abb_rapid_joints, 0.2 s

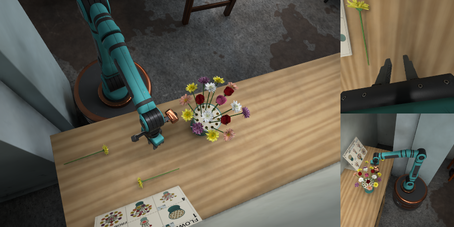R joints 1 -6 113 -4 60 -99, 630 -26 904, 22 -7 -97, -96 -17 -21, 28. Base. Camera 832 -184 1968, -26 28 -92, 51 85 11
MoveAbsJ [1.2,-6.4,112.9,-4.2,60.4,-98.9], vmax, fine, tool0;
g_MoveTo 28.0;
Set_base [0.0,0.0,0.0];

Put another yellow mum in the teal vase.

MoveAbsJ [10.4,3.1,103.5,12.1,68.0,-103.3], vmax, fine, tool0;
Set_base [0.0,-0.2,0.0];
